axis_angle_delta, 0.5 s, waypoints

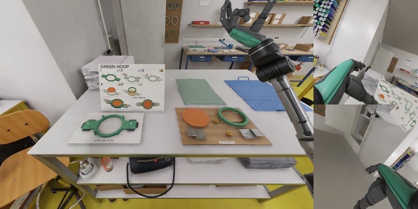R 540 -278 537, 28 0 96, 64 74 -19, 96, tips 15 -12 123, 23 106 124, 6 106 125, -10 40 66, -21 39 60. L 246 496 420, 78 -55 -29, -62 -67 -41, 96, tips 15 12 123, 21 -106 124, 4 -106 125, -13 -107 122, -28 -104 102. Base. Head 0 38. Camera 88 0 497, 78 0 -62, 0 -100 0

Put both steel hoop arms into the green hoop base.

right position: 5.8 -16.2 -17.2; rotation: 0.83 0.56 0.03 62.4; thumb: 0.0 0.0 0.0; index: -0.1 0.0 0.0; middle: -0.1 0.0 0.0; ring: 0.0 0.0 0.0; little: 0.1 0.0 0.0
left position: 0.0 0.0 0.0; rotation: 0.27 0.88 0.39 0.2
